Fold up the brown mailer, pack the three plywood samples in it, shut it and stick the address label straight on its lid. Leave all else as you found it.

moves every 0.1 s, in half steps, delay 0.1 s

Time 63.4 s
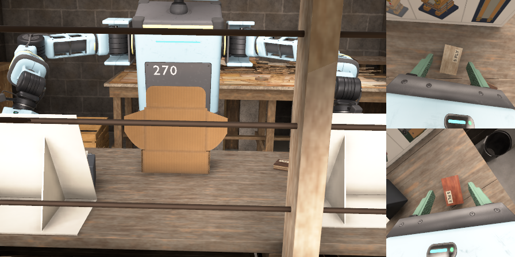C515 R363608574480587454408500540080e352540670 L610608562493594466402499519081e609537654

L500500500500502500500
hold
R503514501 L499514503
R503530501 L497530503
R501544502 L495544504
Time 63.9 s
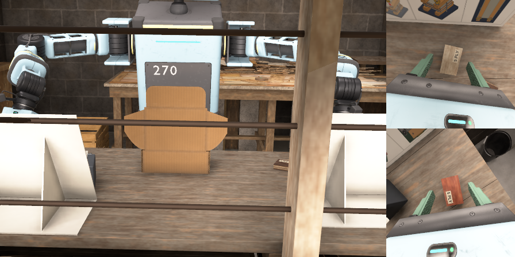C515 R363610574480587454408500539080e352541669 L610610562493594466402499519081e609539654

R501550502500500500482 L495552504500500500482e493516494
R502550504 L495548504
R501538502 L496536502
R500520500 L500520500
hold
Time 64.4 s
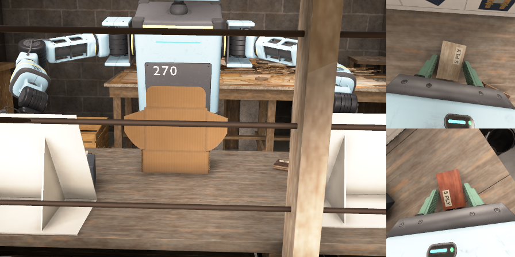C515 R364621574480587454408500540062e354545667 L609622563493594466402499519063e607543653

R500502500 L498502501
R500502500500500500480 L498502501500500500480
hold
hold
hold
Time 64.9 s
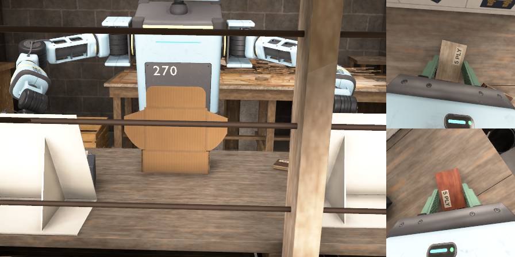C515 R364622574480587454408500540054e354545667 L609622563493594466402499519054e607543653

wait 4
L499500503
L498502505
L500502504
hold
hold
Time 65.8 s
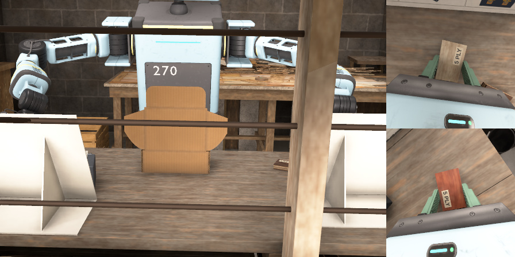C515 R364622574480587454408500540053e354545667 L609622563493594466402499519054e608543654

R500480500 L500480500
R505460502e494478507 L493456505
R526442511500496500500 L466438518500498500500
R550436520500492500500 L437436535
R576446531500488500500 L410448548500496500500
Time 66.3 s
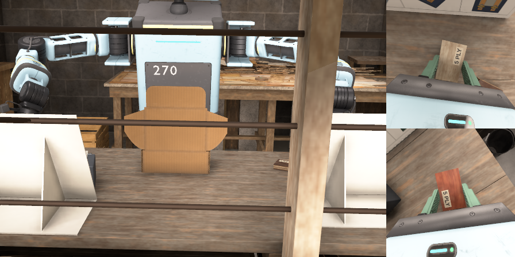C515 R368612576481587454407500537053e352540670 L604612566493594466402500518054e613534659

R600460538500484500500 L391460556e519460525
R615470543500482500500 L381468558501496502500e508462514
R619470541500482500500 L378472555503494501500e495470498
R620468539500480500500 L376472550502494499500e482470484
R620472539502480499500 L372476547500496500500e473474472
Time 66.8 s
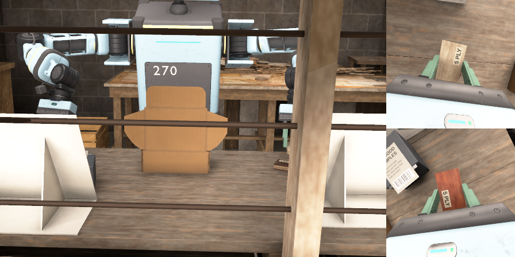C515 R397601587488586451403500522053e353538668 L573602581495594466401500514054e614524661

R618472538501482497500 L372478542501496502500e462478462
R615472537499482498500 L373480538501494502500e450478452
R601474529500484500500 L370482530500494500500e435478443
R582482525500488500500 L366488527500494500500e422482437
R556488516500492500500 L364494522e410490435
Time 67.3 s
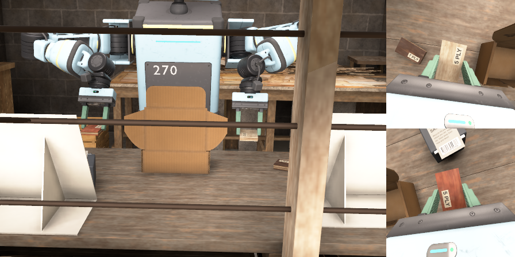C515 R427594597497586450400500506053e361535657 L537596592497594465400500509054e598518647

R534492510500494500500 L365496515501496502500e398494438
R518494506 L365502509501494502500e387498443
L364506502500494500500e380504450
L370522495500496500500e379516459
L379538490500496500500
